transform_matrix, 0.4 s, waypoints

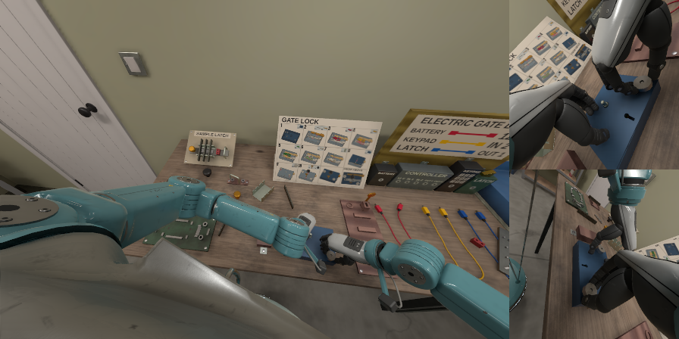R 343 -108 53, 0 1 -100, 31 95 1, 22, tips 13 26 124, 16 64 125, 3 63 125. L 364 -7 49, 0 -1 -100, -99 16 0, 41, tips 15 -19 124, 21 -75 125, 4 -75 125. Base. Camera 103 35 619, 60 30 -75, 45 -89 0
right matrix: -0.950 0.313 0.001 0.343 0.313 0.950 0.012 -0.108 0.003 0.011 -1.000 0.053; gripper: 0.022; thumb: 0.013 0.026 0.124; index: 0.016 0.064 0.125; middle: 0.003 0.063 0.125
left matrix: -0.165 -0.986 0.003 0.364 -0.986 0.165 -0.009 -0.007 0.008 -0.004 -1.000 0.049; gripper: 0.041; thumb: 0.015 -0.019 0.124; index: 0.021 -0.075 0.125; middle: 0.004 -0.075 0.125
base: 0.000 0.000 0.000

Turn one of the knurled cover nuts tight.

right matrix: -0.948 0.317 -0.002 0.343 0.317 0.948 0.008 -0.108 0.005 0.007 -1.000 0.051; gripper: 0.035; thumb: 0.015 0.018 0.124; index: 0.016 0.075 0.125; middle: 0.003 0.073 0.125
left matrix: -0.164 -0.986 -0.002 0.360 -0.986 0.164 0.004 -0.003 -0.004 0.003 -1.000 0.035; gripper: 0.056; thumb: 0.015 -0.007 0.124; index: 0.021 -0.079 0.126; middle: 0.004 -0.079 0.125
